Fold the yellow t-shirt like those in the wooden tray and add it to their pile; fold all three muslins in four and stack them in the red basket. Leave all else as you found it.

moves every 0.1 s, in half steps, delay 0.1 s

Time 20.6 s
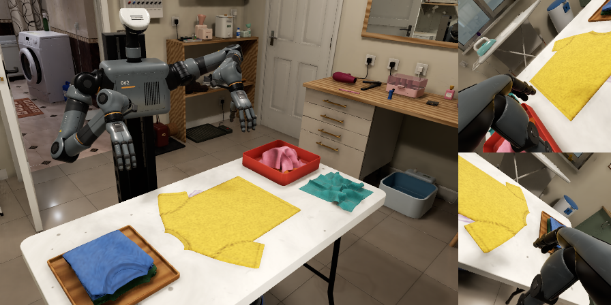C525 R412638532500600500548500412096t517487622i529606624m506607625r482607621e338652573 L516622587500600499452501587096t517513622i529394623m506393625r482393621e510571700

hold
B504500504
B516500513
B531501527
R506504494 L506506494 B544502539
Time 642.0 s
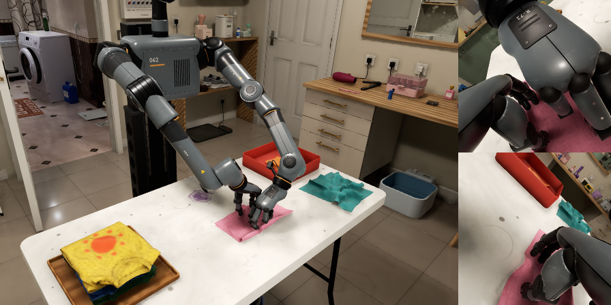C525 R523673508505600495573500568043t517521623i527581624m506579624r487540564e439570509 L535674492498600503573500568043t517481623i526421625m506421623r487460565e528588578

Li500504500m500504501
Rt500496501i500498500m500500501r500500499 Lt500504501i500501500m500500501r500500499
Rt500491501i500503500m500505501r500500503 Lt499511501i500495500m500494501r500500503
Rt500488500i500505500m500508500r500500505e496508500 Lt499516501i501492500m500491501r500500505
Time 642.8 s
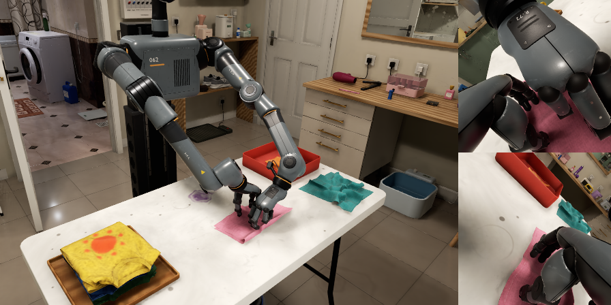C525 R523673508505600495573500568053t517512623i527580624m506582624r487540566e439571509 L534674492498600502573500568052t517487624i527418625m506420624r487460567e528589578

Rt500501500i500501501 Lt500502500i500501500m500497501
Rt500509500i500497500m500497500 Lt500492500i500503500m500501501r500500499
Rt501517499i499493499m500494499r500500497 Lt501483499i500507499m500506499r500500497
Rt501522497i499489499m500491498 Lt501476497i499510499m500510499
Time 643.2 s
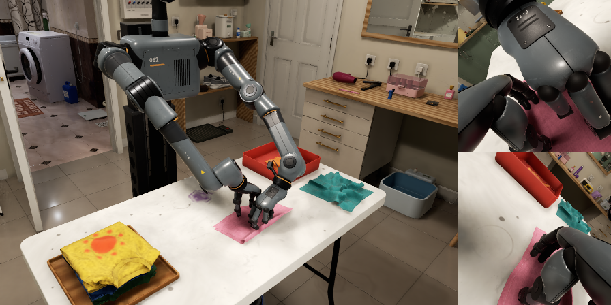C525 R523673508505600495573499568054t517511623i527581625m506581624r487540566e439571509 L535674492498600502573500568057t517491624i527418625m506418624r487460567e528589578

Rt501519497i499489499m500491498r500500497 Lt502478496i499510498m500511498r500500497
Rt501509499m500494500r500500497e496508500 Lt501487498i499507499m500508499r500500497
Rt500501500i500496500r500500497 Lt500497500i500505500m500505500r500500497
Rt500497502r500500497 Lt499503502i500502501m500502501r500500497
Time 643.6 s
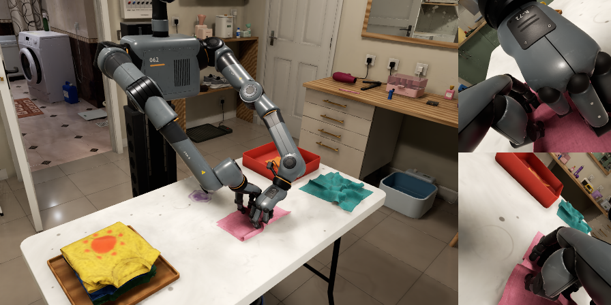C525 R523673508505600495573500568023t518532621i526571623m506571623r487540563e439572509 L534674492498600503573500568021t518467620i526429623m506429622r487460563e528589578

Rt499496502i500499501r500500497 Lt499505502r500500497
Rt500496501i500500501r500500499 Li500500501m500500501r500500499
Rt500493501i500503501m500503501r500500502 Lt500508501i500497500m500496501r500500502
Rt500489501i501507501m500506501r500499506 Lt500511501i501493500m500493501r500501506
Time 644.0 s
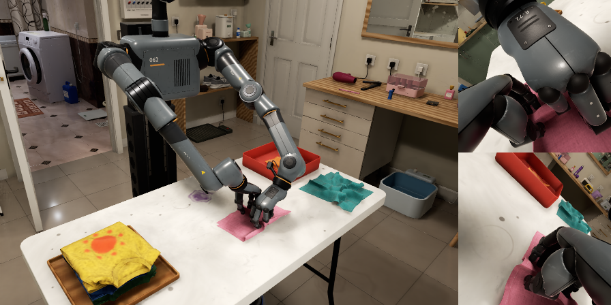C525 R523673508505600495573500568025t517529623i526569624m506570623r487540559e438572509 L534674492497600502573500568023t517470622i526431624m506431624r487460559e528589577

Rt499489501i501508501m500506501 Lt500512501i501492500m500492501
Rt499490501i501508501r500500505 Lt499511501i501493501m500493501r500500505
Rt500493500i501507500 Lt499508501i500498501m500494501
Rt500495500i501507500m500501500 Lt500506500m500495501
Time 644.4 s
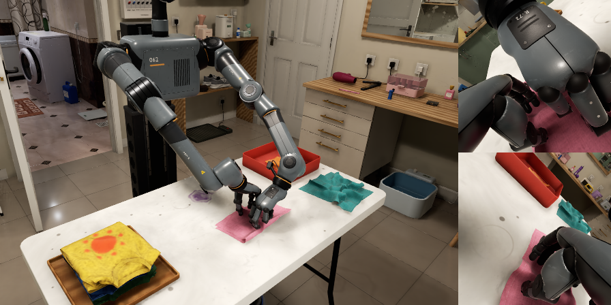C525 R523673508505600495573500568040t517518624i526574624m506576624r487540565e438572509 L534674492498600503573500568041t517481623i526423624m506425624r487460565e528589577

Li500501500
Rt500502500i500502501m500499500 Lt500501500i500503500m500499501
Rt501511499i500496500m500496499r500500499 Lt500493499i500504499m500501500r500500499
R500506500t501518497i499492499m500492498r500500497 Lt501484498i499507499m500505499r500500497
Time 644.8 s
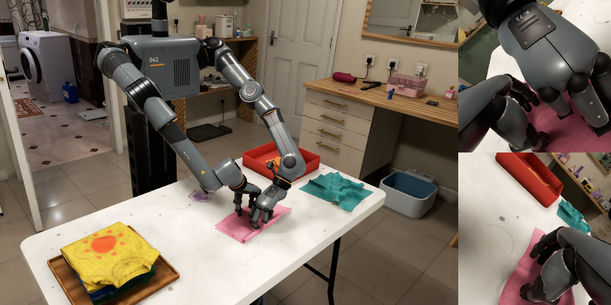C525 R523673508505600495573500568046t516515624i526578624m506577625r487540567e438572509 L534674492498600502573500568047t517486624i526423625m506423624r487460567e528589577

Rt502522496i499489499m500491498 Lt502478496i499509498m500509498
Rt501517496i499490499m500492498r500500497 Lt502480496i499509498m500509498r500500497
Rt501507499m500495500r500500497 Li499507499m500507499r500500497
Rt500500501r500500497 Lt500496500m500504500r500500497
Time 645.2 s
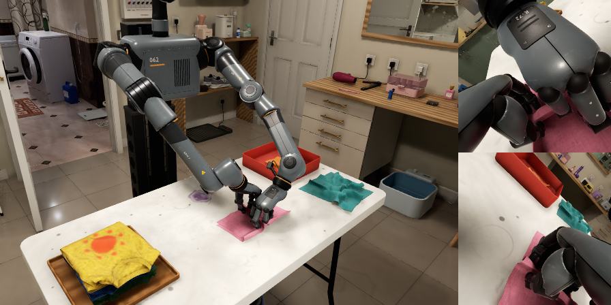C525 R523673508505600495573500568015t518536620i525568623m506567622r487540564e438572509 L534674492497600503573500568018t518466620i525432623m506431623r487460564e528589578

Rt499495502i500499501m500500501r500500497 Lt499503502m500502501r500500497
Rt499495502i500500501r500500499 Lt499504502i500500501m500500501r500500499
Rt499492502i500502501m500502501r500500502 Lt499508502i500498501m500498501r500500502
Rt499490502i500504501m500504501r500500505 Lt499511502i500495501m500496501r500500505
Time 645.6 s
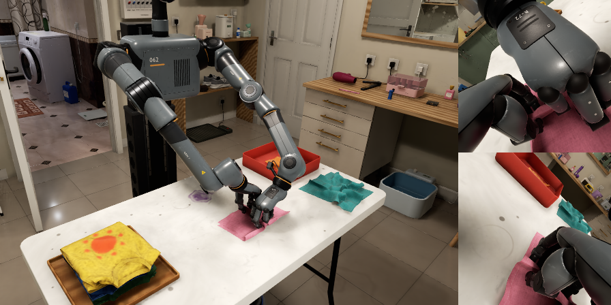C525 R523673508505600495573500568015t518535621i525565624m506565623r487540560e439572509 L534674492498600503573500568013t518464621i525436623m506434623r487460561e528589578

Rt500491501i500505501m500504501r500500506 Lt499511502i501494501m500496501r500500506
Rt500493501i500505501m500503501 Lt499509501m500496501r500500504
Rt500495501i500506501 Lt499507501i500496501m500497502
Rt500498501i500504501m500499500 Lt500504501i500499501m500500502
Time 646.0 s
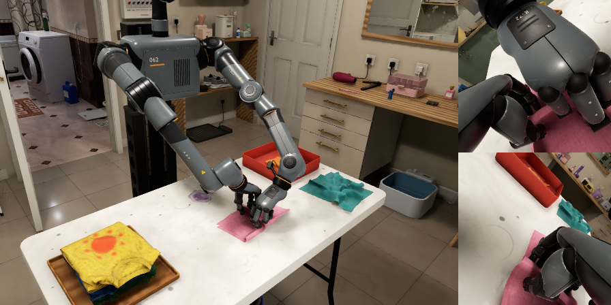C525 R523673508505600495573500568027t517525623i525567624m506569624r487540566e438572509 L534674492498600503573500568027t517474623i526431624m506431624r487460566e528589577

Lt500495500m500500501
Rt500502500m500499500 L502506500500500502500t501486498i500505499m500503499r500500497
R500506500502500500500t501510498i500497500m500496499r500500499 Lt502479494i499509497m500507497
Rt501518496i499493499m500493498r500500497 Lt502480494i499510497m500509497r500500497
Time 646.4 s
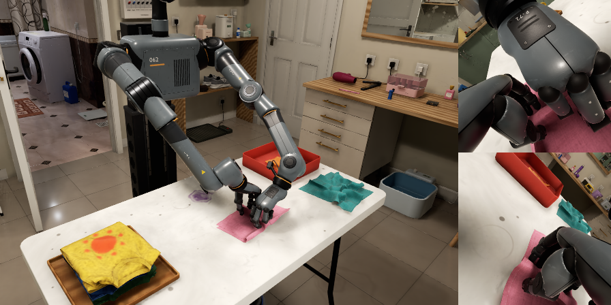C525 R523673508505600495573500568028t517524624i526569624m506569624r487540567e439572509 L535674492497600502573501568024t517472623i526431625m506432624r487460566e527589577

Rt502521494i499490498m500491497 Lr500500497
R498506500500498498500t501516495i499491498m500492498r500500497 L500500502498500500500i500505499m500505499r500500497
R498504500i499494498m500494498r500500497 Lt501492498i500506499m500505499r500500497
R498504502500500500500t501507498i500494499m500495499r500500497 Lr500500497
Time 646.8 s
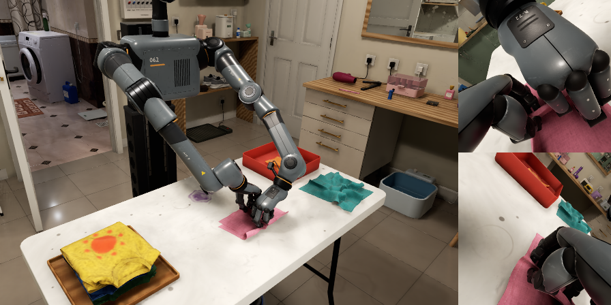C525 R523673508506600496573499568002t518542619i525561623m506561622r487540564e438573509 L535674492497600502573501568004t518458619i525437623m506438622r487460562e528589578

Rt501507498m500495499r500500497 Lt501493498i499506499m500505499
Rt501508498r500500497 Lt501492497i499507498r500499497
R500504500t501509497i499493498m500494498 L500502498500498502500m500506498
Rt501510497i499492498m500494498r500501497 Lt502491497i499507498
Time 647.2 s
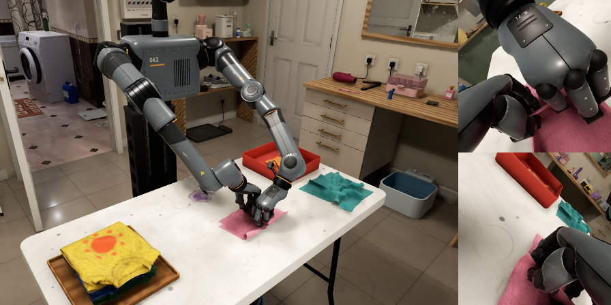C525 R523673508506600496573499568000t518543620i525560624m506559623r487540560e438572509 L535674492497600501573501568001t517457620i525439623m506440622r487460559e529588578

R500504500502500500500m500493498 Lr500499499
Rt501510496i499491497
R498506502t501511496m500492497r500501499 Lt502490497r500499499
R498506502500500498500i499491497 Li499507498r500499499
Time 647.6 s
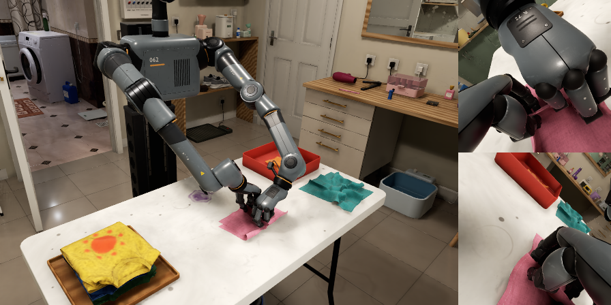C525 R523673508506600496573498568000t518543620i525560624m506559623r487541557e438573509 L535674492496600501573502569000t517457620i525440623m506441622r487458557e529589578

Rr500502499 L500504500498500500500m500506498
Lt502490496i499508498
Ri499490497
Lm500507498
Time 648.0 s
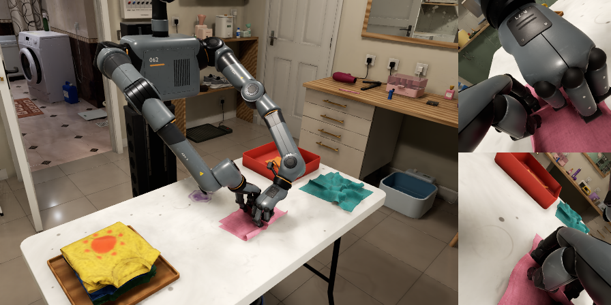C525 R523673508507600496573497568000t518544621i525560624m506558624r486543556e437573508 L534674492496600500573503569000t517456620i525440624m506441623r486457556e529588579

Lt502489496i499508497
Rt501512495
Li499509497
Lm500507497
Lt502488495
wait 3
Rt501510496i499491497r500499501 L502504500502500500500t502491497i499508498m500506498
R500504500500498502500t500503499i500494498m500496498r500498504 Lt501493497i499506498m500505498
Rt499493502i500500499m500501501r500498506 Lt501494498m500504498r500500501
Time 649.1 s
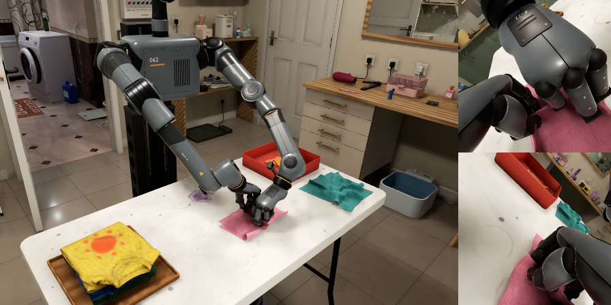C525 R523673508507600496573497568000t518543621i525560625m506558624r486543556e437573508 L534674492496600501573502569000t517457621i525440624m506441623r486457556e529589578

Rt499489503i500501500m500503501r500497507 Lt501501500i500503499m500501500r500501505
Rt499486503i500504501m500505501r500499507 Lt500509502i500498500m500497501r500502508
Rt500488502i500505501 L500502500t500512503i500496501m500495502r500500507
R500502500498500502500t500488501i501507501m500504500 L500502500502500498500t500515503i501493501m500493501r500501506
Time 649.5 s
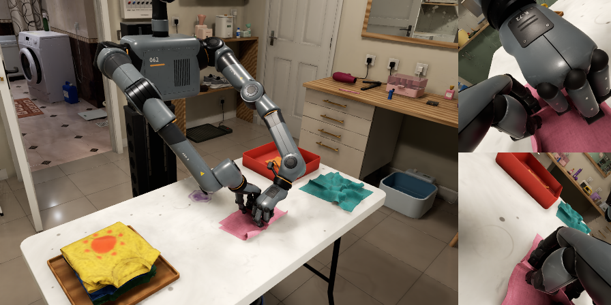C525 R523673508506600496573498569009t517535623i525560624m506561625r487540564e438573509 L535674492496600501573502569002t517459621i525441624m506441624r487459561e529589578

Rt500490500i501506500 L500502500t500513502m500494501
Rt500491500i501507500m500504500 Lt500512501i501494500m500493501
Rt500494500i501506500 Lt499510500i500495500m500494500
Rt500494500i501507500m500504500 Lt499510500m500493500
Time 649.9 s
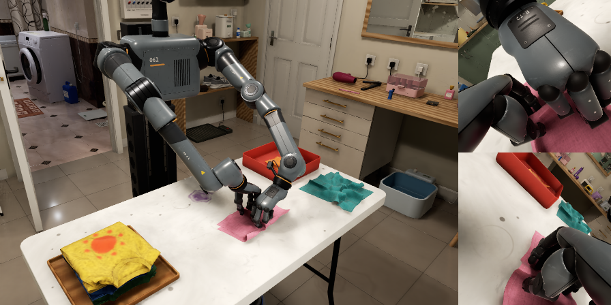C525 R523673508505600495573499569026t517524624i525566624m506565625r487540566e438572509 L535674492497600502573501569022t517473624i525434625m506434625r487460566e529588578

Rt500496500
Rt500496500i501506500m500504500 Lt500507500i500498500m500494500
hold
Rt501496500i501506500m500504500 Lt500506500i500497500m500494500
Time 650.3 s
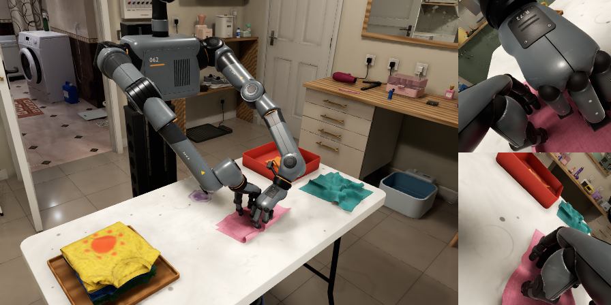C525 R523673508505600495573499569036t517519623i526573624m506569625r487540566e438572509 L535674492497600502573501569035t516480624i526430625m506428624r487460566e529588578

Lt500505500i500497500
R500504500t501496500i500505500m500504500 Lt500506500i501494500m500494501
Rt500497500
Rt500495500i500504500m500504500 Lt501506500i501493500m500495501
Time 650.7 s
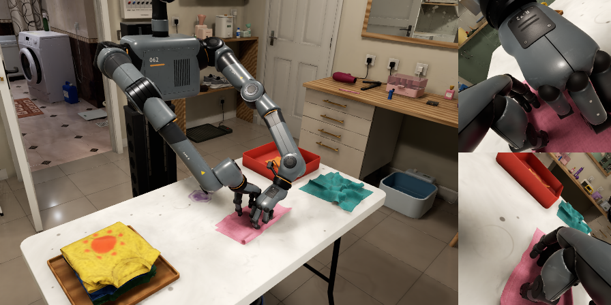C525 R523673508505600495573499569044t517516623i526578624m506574625r487540566e438572509 L535674492497600502573501569044t516485623i526426625m506423624r487460566e529588578

R500504500500502502500t500496500 Li500497500m500495500
Rt500495500i500505500m500504500 Lt500505500i500497500m500493500
Lt500503500i500499500
Rt500495500i501506501m500504500 Lt500505500i500497500m500493500
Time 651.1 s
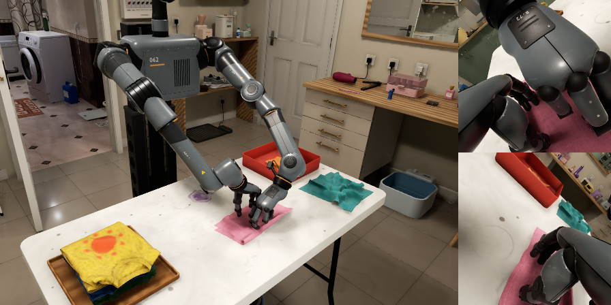C525 R523673508505600495573500568051t517512623i527581624m506578625r487540566e438572509 L535674492497600502573501569052t517489623i526421625m506419624r487460566e529588578

Li500498500
R500504500498500500500t500495500i501506501m500504500 Lt500507500i500496500m500494501
Rt499500500i500504500
Rt500500501i501506499m500504500 Lt500507500i500496500m500495501
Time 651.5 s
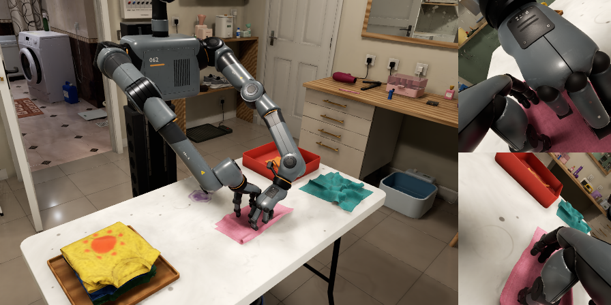C525 R523673508505600495573500568060t517507623i527585625m506582625r487540566e438572509 L534674492497600502573501569059t517491623i527418625m506414624r487460566e529588578

Rt500501500 Lt500502500
R500502500 L500502500502500498500t500498500
R500500500i500502500 L500500500i500501500m500498500
R500496500i500499500 L500496500t500490500i500505500m500504500r500500499
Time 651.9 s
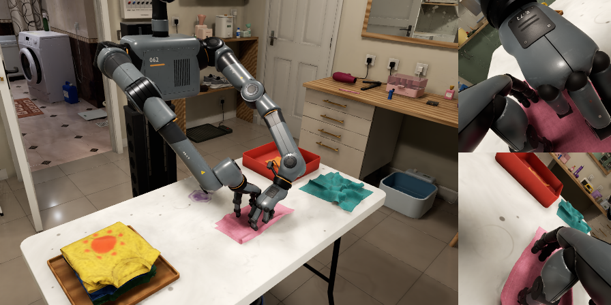C525 R523673508505600495573500568064t517507624i528590624m506586625r487540566e438572509 L535674492497600502573501569067t517496623i527415625m506412625r487460566e529588578

R500492500 L500492500500500500500t500483500i499508500m500509499r500500497
R500486500502500500500i500497501 L500486500t500497500i500501500m500501500r500500501
R500484498i500497501 L500484502t500505500i500495500m500499500
R498488498500500498500i500497500 L502486500r500500502
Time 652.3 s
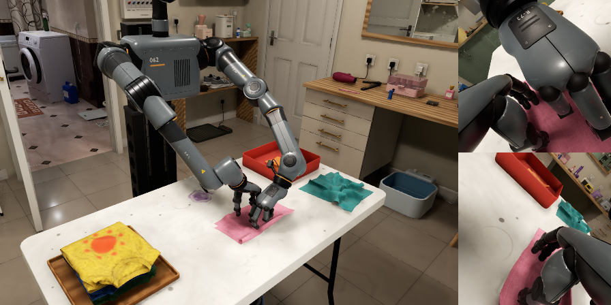C525 R523672508505600495573500568064t517507623i527589624m506586625r487540566e438570508 L535672492498600502573500569048t517483624i527420625m506417624r487460565e532585579

Ri500498500 L500494500
hold
hold
hold
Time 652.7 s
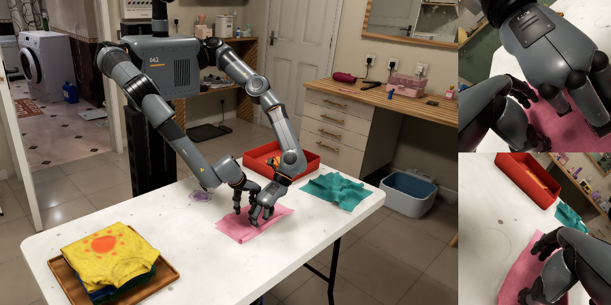C525 R523670508506600495573499568062t517507623i527586625m506586625r487540566e437569507 L535671492498600502573500569061t517492623i527414625m506414624r487460567e533583579

hold
R500500502
L500502502
hold
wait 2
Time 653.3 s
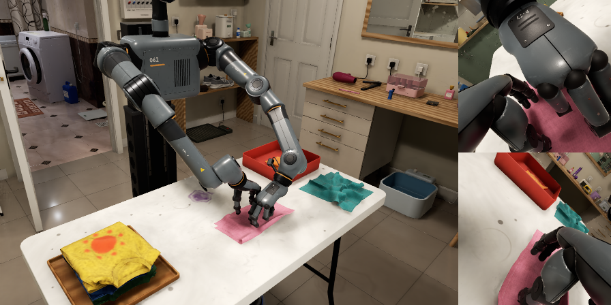C525 R523670508506600495573499568062t517508623i527586625m506586625r487540566e437569507 L535671492498600502573500569062t517492623i527414625m506414624r487460567e533584579

R498500496 L506500502
R498500490 L510500502
R496502490 L508502502
R498502494502498500500 L506502502
R498504498 L504504502
